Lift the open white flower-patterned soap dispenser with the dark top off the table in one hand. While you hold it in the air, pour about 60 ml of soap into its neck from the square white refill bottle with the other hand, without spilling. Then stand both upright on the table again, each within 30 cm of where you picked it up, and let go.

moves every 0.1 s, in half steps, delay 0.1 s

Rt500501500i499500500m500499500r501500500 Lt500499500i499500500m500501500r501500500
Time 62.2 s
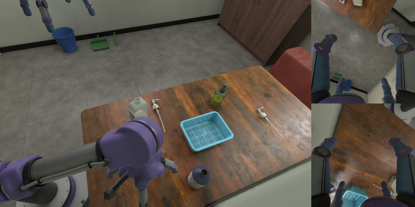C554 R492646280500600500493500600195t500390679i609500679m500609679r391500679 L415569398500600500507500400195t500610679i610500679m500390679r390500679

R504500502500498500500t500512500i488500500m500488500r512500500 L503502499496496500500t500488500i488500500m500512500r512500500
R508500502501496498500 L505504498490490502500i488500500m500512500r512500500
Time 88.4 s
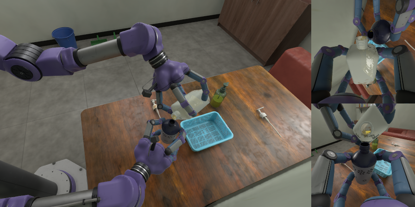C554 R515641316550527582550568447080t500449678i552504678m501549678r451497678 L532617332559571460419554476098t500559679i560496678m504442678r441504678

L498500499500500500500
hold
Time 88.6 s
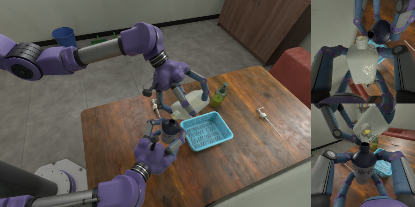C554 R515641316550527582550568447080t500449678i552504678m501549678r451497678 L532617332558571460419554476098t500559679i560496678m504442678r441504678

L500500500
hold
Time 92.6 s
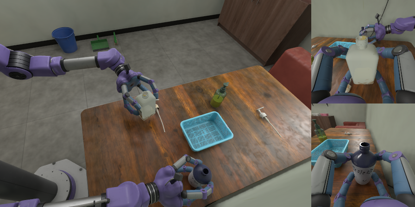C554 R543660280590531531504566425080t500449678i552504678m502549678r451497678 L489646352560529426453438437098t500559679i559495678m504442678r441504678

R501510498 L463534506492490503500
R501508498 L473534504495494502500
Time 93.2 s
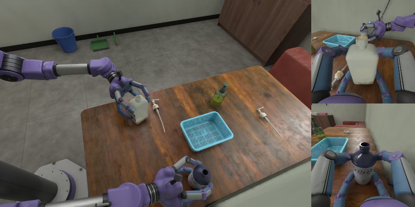C554 R543663280590531530503565424080t500449678i552504678m502549678r451497678 L483656353564527428457435437098t500559679i559495678m504442678r441504678

L498520499499500502500
L500514500
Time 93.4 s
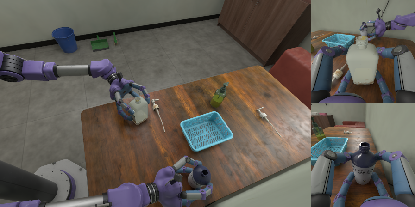C554 R543663280590531530503566425080t500449678i552504678m502549678r451497678 L482658353564527428458434438098t500559679i559495678m504442678r441504678

R500502500 L500508500
L500504500
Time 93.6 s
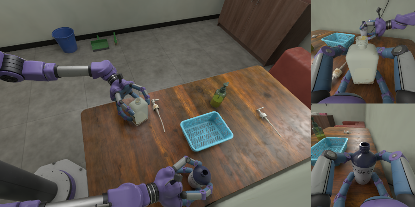C554 R543663280590531530503565424080t500449678i552504678m502549678r452497678 L483659353564527428458434438098t500559679i559496678m504442678r441504678

hold
hold
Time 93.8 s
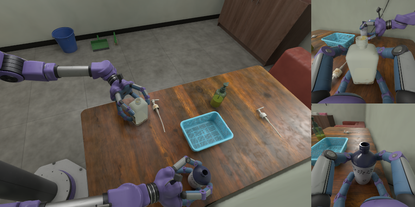C554 R543663280590531530503565424080t500449678i552504678m502549678r452497678 L483659353564527428458434438098t500559679i560496678m504442678r441504678

Rt500509498i487496497m498489497r511503497 Lt500494499i492502499m498507499r508498499
Rt500499499i497496499m498500499r500503499 Lt500499500i499500500m500501500r500500501
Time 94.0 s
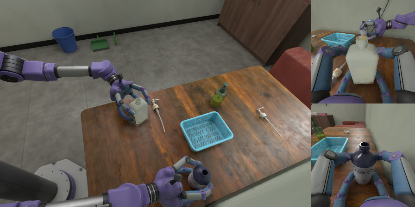C554 R543663280590531530503565424080t500449678i552504678m502549678r452497678 L483659353564527428458434438098t500559679i560495678m504442678r441504678

Rt500489500i509496500m498512501r487503501 Lt500502500i502500500m500498500r498500500
Rt500486500i513496500m498516501r483503501 Lt500504500i504500500m499496500r496499500
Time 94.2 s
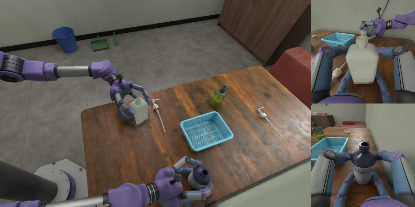C554 R543663280590531530503565424087t500445678i554503678m501552678r448498678 L482659353564527428458434438100t500561679i561495678m505441678r439505679

Rt500487501i514496501m498516501r484503501 Lt500510500i510502500m498489500r489498500
Rt500494500i507499500m500508500r492501500 Lt500514500i515504500m496484500r486496500
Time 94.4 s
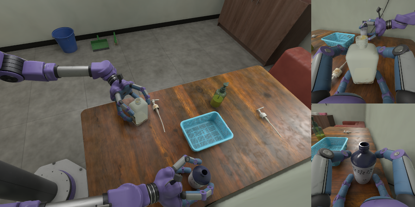C554 R543663280590531530503565424108t500435679i564500679m500563679r436500679 L482659353564527428458434438109t500565679i565495678m504437678r435504679

R500500500t500499500r498500500 Lt500510500i510504500m497489500r490497500
Lt500504500r496498500
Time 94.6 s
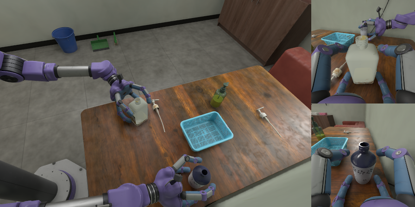C554 R543663280590531530503565424113t500434679i566500679m500566679r434500679 L482659353564527428458434438128t500574679i574498679m501427678r427501679

Li500501500r499499500
hold
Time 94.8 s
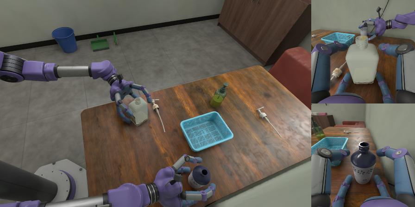C554 R543663280590531530503565424112t500434679i566500679m500566679r434500679 L482659353564527428458434438129t500575679i574499678m501426678r426501679

R500498500t500493500i507500500m500507500r493500500 L500498500t500506500i507501500m499493500r493499500
R500496500 L500494500
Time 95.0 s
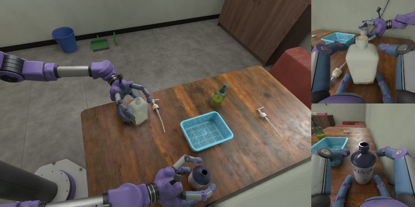C554 R543663280590531530503565424115t500433679i567500679m500567679r433500679 L483659353564527428458434438132t500576679i576500679m500425678r425500679

R500490500m500505500 L499490502t500505500
R496484500r496500500 L495486506
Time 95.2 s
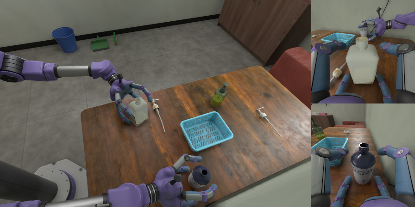C554 R543662280590531530503565424125t500428679i572500679m500572679r429500679 L482658353564527428458434438141t500580679i580500679m500420678r420500679

R490480497r498500500 L489484512
R482480495 L484482519m500499501
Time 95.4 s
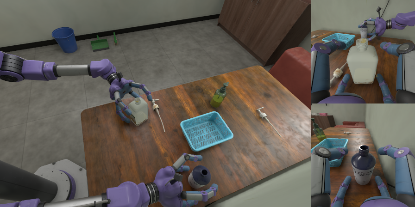C554 R542660279590531530503565424125t500427679i572500679m500572679r427500679 L481657354564527428458434438141t500581679i581500678m500420678r420500679

R477476493r501500500 L481480524
R471472490 L475476528
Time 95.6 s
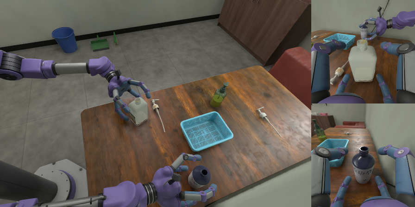C554 R540658279590531530503565424125t500427679i573500679m500572679r427500679 L479655357564527428458434438143t500581679i581500678m500419679r420500679

R466466487 L470470532
R460462486 L468464537
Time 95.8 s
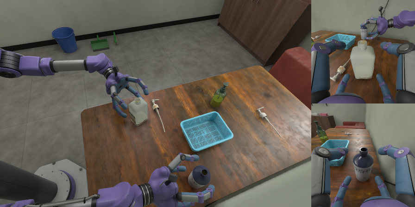C554 R536654277590531530503565424125t500427679i573500679m500572679r428500679 L476652360564528428458434437143t500581679i581500678m500419679r420500679

R456460485 L467460539
R458462486 L469460538
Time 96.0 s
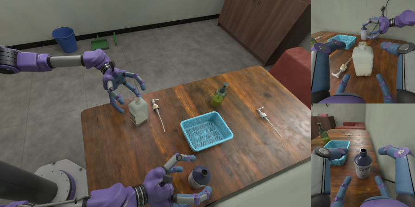C554 R532650276590531530503565424125t500427679i573500679m500572679r428500679 L473647364564528428458434437143t500581679i581500678m500419679r420500679

R463466488 L474464534
R471472490 L478470527
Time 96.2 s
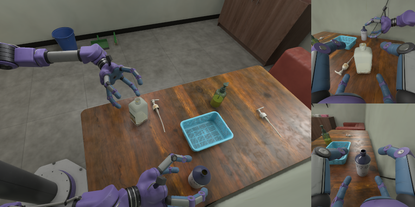C554 R527646274590531530503565424125t500427679i573500679m500572679r428500679 L470644368564528428458434437143t500581679i581500678m500419679r420500679

R479478492 L484476519
R487486495 L487486512
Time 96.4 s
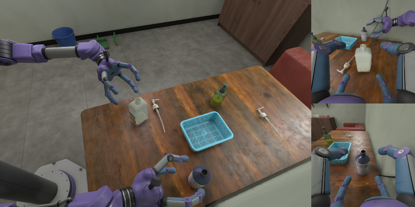C554 R525644273590531530503565424125t500427679i573500679m500572679r428500679 L468641370564528428458434437143t500581679i581500678m500419679r420500679

R492492498 L494492508
hold
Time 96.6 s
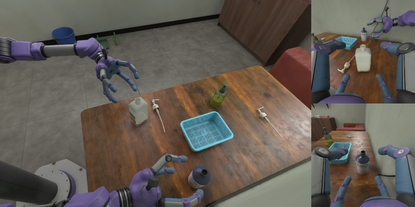C554 R524643273590531530503565424125t500427679i573500679m500572679r428500679 L467640371564527428458434438143t500581679i581500678m500419679r420500679

hold
hold
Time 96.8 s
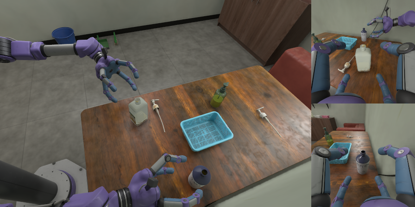C554 R524643273590531530503565424125t500427679i573500679m500572679r428500679 L467640371564527428458434438143t500581679i581500678m500419679r420500679

hold
hold
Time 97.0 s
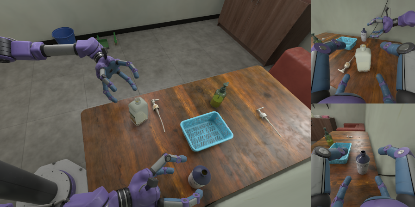C554 R524643273590531530503565424125t500427679i573500679m500572679r428500679 L467640371564527428458434438143t500581679i581500678m500419679r420500679

hold
hold
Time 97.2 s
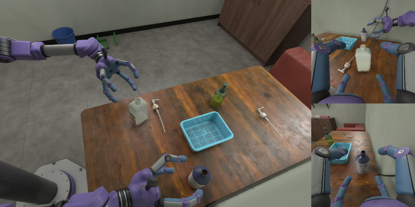C554 R524643273590531530503565424125t500427679i573500679m500572679r428500679 L467640371564527428458434438143t500581679i581500678m500419679r420500679

hold
hold
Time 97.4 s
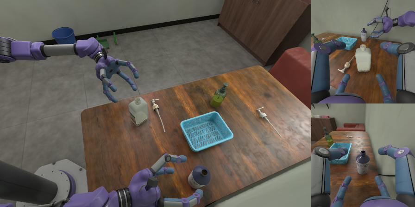C554 R524643273590531530503565424125t500427679i573500679m500572679r428500679 L467640371564527428458434438143t500581679i581500678m500419679r420500679

hold
hold
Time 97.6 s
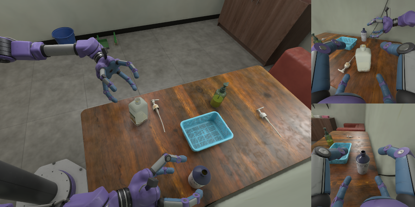C554 R524643273590531530503565424125t500427679i573500679m500572679r428500679 L467640371564527428458434438143t500581679i581500678m500419679r420500679

hold
hold
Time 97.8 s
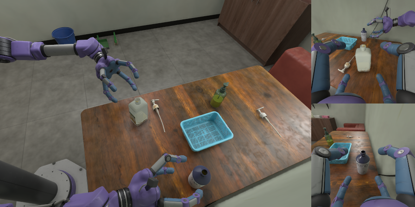C554 R524643273590531530503565424125t500427679i573500679m500572679r428500679 L467640371564527428458434438143t500581679i581500678m500419679r420500679

hold
hold
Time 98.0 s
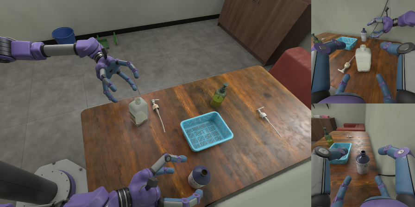C554 R524643273590531530503565424125t500427679i573500679m500572679r428500679 L467640371564527428458434438143t500581679i581500678m500419679r420500679

done
